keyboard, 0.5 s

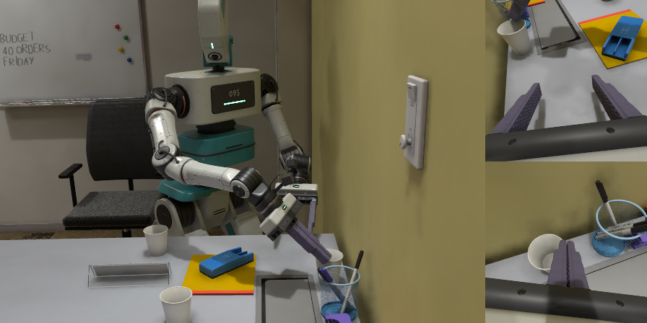R 177 545 1097, 70 68 -22, -44 17 -88, 1. L 120 584 1329, -18 58 -80, -97 0 22, 91. Camera 1381, -1 26 96, 100 4 0

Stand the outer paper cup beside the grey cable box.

R> r6 z17
